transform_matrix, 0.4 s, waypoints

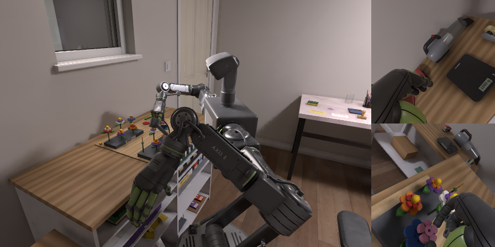R 314 -317 122, 1 1 -100, 28 96 2, 12, tips 17 28 106, 17 65 108, 7 44 66, -10 42 59, -21 41 53. L 335 455 236, 0 0 -100, -77 -64 0, 96, tips 15 12 123, 21 -106 124, 4 -106 125, -13 -107 122, -28 -104 102. Base. Camera 297 882 637, -10 -91 -40, -99 10 1
right matrix: -0.961 0.277 0.009 0.314 0.277 0.961 0.014 -0.317 -0.004 0.016 -1.000 0.122; gripper: 0.012; thumb: 0.017 0.028 0.106; index: 0.017 0.065 0.108; middle: 0.007 0.044 0.066; ring: -0.010 0.042 0.059; little: -0.021 0.041 0.053
left matrix: 0.640 -0.768 0.001 0.335 -0.768 -0.640 0.002 0.455 -0.001 -0.003 -1.000 0.236; gripper: 0.096; thumb: 0.015 0.012 0.123; index: 0.021 -0.106 0.124; middle: 0.004 -0.106 0.125; ring: -0.013 -0.107 0.122; little: -0.028 -0.104 0.102
base: 0.000 0.000 0.000

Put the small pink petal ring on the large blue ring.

right matrix: -0.961 0.278 0.009 0.315 0.278 0.960 0.020 -0.316 -0.003 0.022 -1.000 0.117; gripper: 0.008; thumb: 0.017 0.029 0.105; index: 0.018 0.061 0.106; ring: -0.010 0.042 0.058
left matrix: 0.640 -0.768 0.001 0.335 -0.768 -0.640 0.003 0.454 -0.002 -0.002 -1.000 0.236
